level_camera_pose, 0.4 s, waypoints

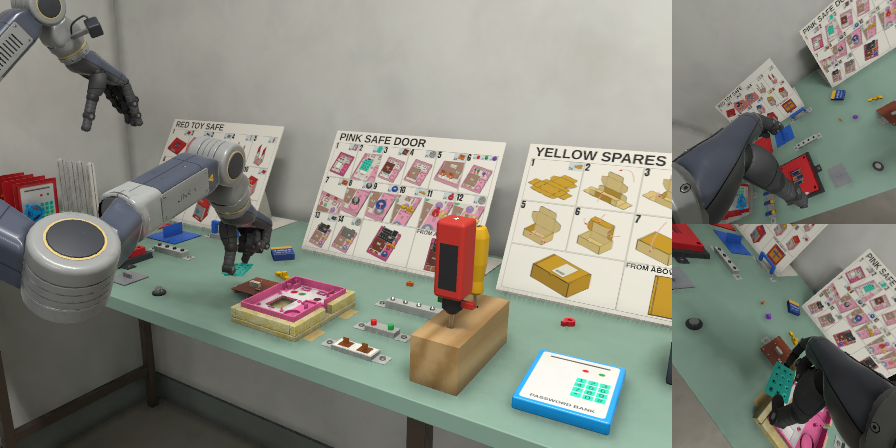R -174 351 983, -3 100 -1, 23 2 97, 32, tips 15 14 111, 16 79 112, 6 45 63, -10 43 57, -22 42 51. L -433 111 1157, 0 100 0, -52 0 -86, 96, tips 15 12 123, 21 -106 124, 4 -106 125, -13 -107 122, -28 -104 102. Base. Camera 428, 0 27 96, 100 1 0
R456588496497600499523502597032t500500500i500500500m500500500r500500500l500500500 L392528539500600500448500414096t500500500i500500500m500500500r500500500l500500500 B500500500

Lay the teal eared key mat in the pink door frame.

R471588493493600499549504587018t500504499i500497499m500500501
